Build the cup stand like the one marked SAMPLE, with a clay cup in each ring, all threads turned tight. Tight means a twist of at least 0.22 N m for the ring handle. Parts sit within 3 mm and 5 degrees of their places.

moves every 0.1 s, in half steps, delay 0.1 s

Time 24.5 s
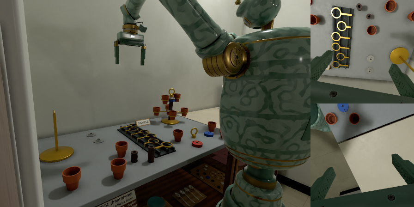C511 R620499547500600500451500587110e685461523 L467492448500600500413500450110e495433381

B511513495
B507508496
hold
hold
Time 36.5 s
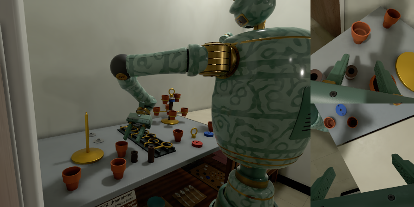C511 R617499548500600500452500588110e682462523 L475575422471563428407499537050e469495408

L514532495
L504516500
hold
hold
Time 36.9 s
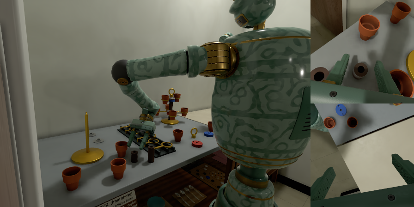C511 R617499548500600500452499588110e682462523 L478581421471564429407500537050e469500410

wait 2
L498506500500500500494
L496516502
L496526502
L498532502
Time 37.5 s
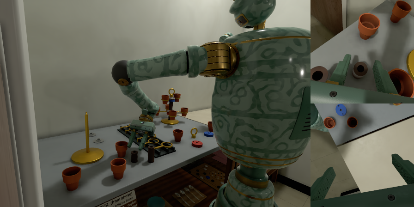C511 R617499548500600500452499588110e682462523 L478582421471564429407499537044e470501410

L500530500
L502526500
L500518500
L500512500500500500460
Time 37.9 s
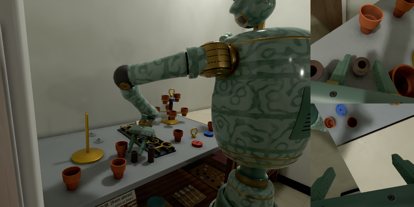C511 R617499548500600500452499588110e682462523 L477589421471564429407500537044e471506412

L500506498500500500460
L502502498500500500470
hold
L502500498
L500490498502502498500
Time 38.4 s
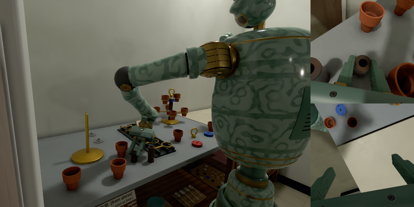C511 R617499548500600500452499588110e682462523 L477590421471564429407499537028e471506412

L496476498502506500500e495490484
L484452501500520500500
L470430505500534500500
L455410508500548502500
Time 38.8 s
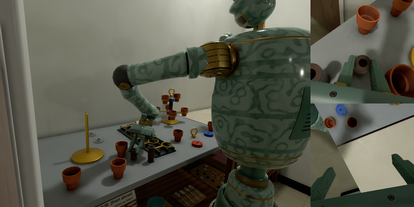C511 R617499548500600500452500588110e682462523 L476585421467564431410500543028e470503409

L445402509498558502500
L439402510498566502500
L437404512498568504500
L435408512500566504500
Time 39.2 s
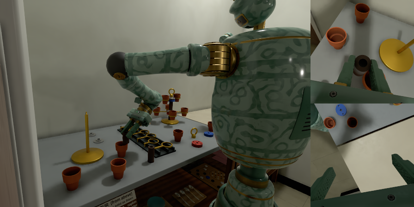C511 R617499548500600500452500588110e682462523 L464564424441565453438500578028e468492392

L431410512498566504500
L425412513498566504500
L421414515498566504500
L425422515500560504500
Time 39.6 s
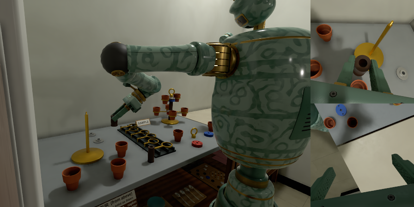C511 R617499548500600500452500588110e682462523 L450547427426565484479500598028e473489366

L435434512500550504500
L453454508500534502500
L469470507500520502500
L484486503500510502500
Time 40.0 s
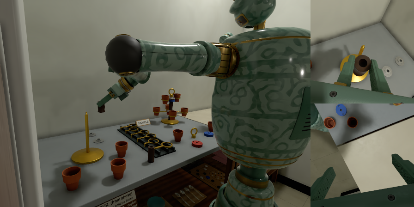C511 R617499548500600500452499588110e682462523 L438535429424565507509500600028e480489354

hold
hold
hold
L488500499
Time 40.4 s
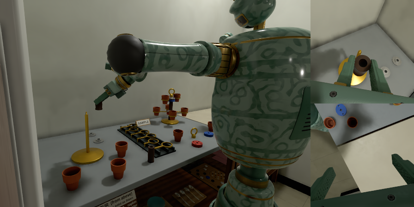C511 R617499548500600500452499588110e682462523 L437534429424564509512500599028e481489353

L474500500
L458500502500500498500
L450502503
L454502502500500498500
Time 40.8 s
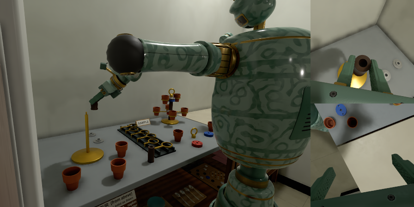C511 R617499548500600500452499588110e682462523 L429535430424565509512500599028e480488354

L466504501
L476506502
L484510501
L490514501498500498500
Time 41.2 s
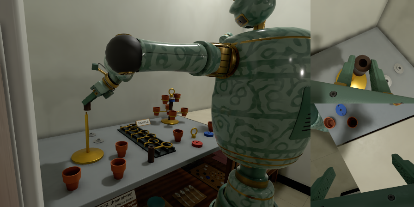C511 R617499548500600500452499588110e682462523 L423536430425565509512500599028e479488356

L496518498
L500520500500500500500
L502522500
L502520500
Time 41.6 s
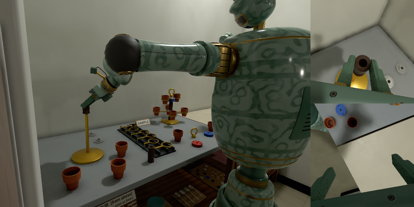C511 R617499548500600500452499588110e682462523 L423540430425566508512501599028e478488357

L502518498
L500512500
hold
hold
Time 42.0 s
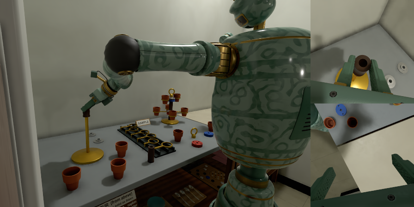C511 R617499548500600500452499588110e682462523 L423543430425566508512501599028e478488357

hold
hold
hold
L502496500
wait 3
L500510500
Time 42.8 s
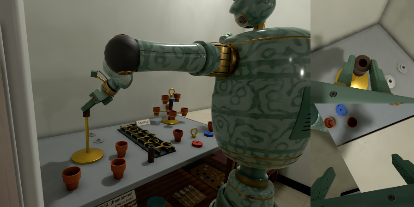C511 R617499548500600500452499588110e682462523 L423543430425566508512501599028e478488357

L500524500
L500550500
L500572502
L502590502
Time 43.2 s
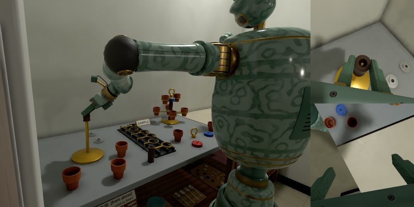C511 R617499548500600500452499588110e682462523 L423552430425565508511501599028e476489360

L502598502502500498500
L502602502
L502600504
L502588504e481516554
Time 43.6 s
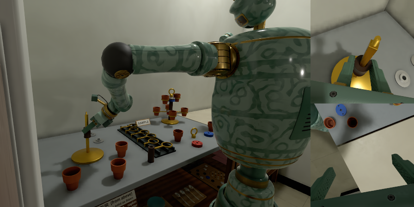C511 R617499548500600501452499588110e682462523 L423570430425565508511501599029e474491366

L504574504
L504550504
L504536504
L504526504
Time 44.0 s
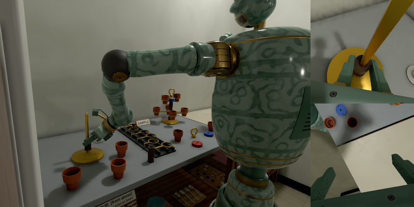C511 R617499548500600501452499588110e682461523 L422583430424565508511501599029e471495376

L504520502
L504512502
hold
hold
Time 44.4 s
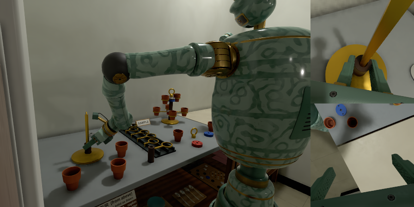C511 R617499548500600500452499588110e682461523 L422586430424565508511501599028e470496378

hold
L504502504500502496516
hold
L500500502502500500500
hold
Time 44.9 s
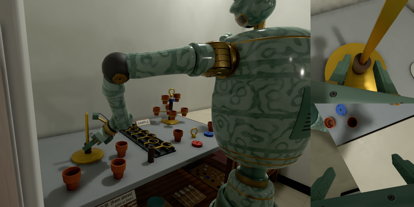C511 R617499548500600500452500588110e682461523 L423587430425566509512501599044e470496378

L504494498
L514484497
L532470495500498500500
L552454493500496500500
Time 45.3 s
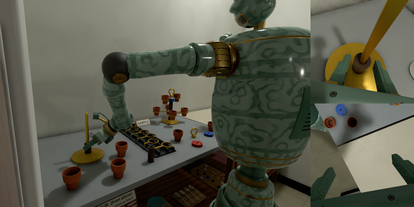C511 R617499548500600500452500588110e682461523 L425585430425565509512500599044e471495376

L574452499500486498500
L593460509500474496500
L606474520499464494500
L613486528499458494500e480514592
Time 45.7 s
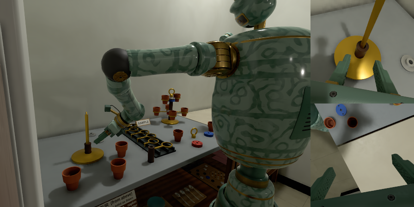C511 R617499548500600501452499588110e682461523 L438577430425567502502500600044e471494374

L615492531499456494500
L615494531499454494500
L617498531501452492536
L617500531501450492500e512506633
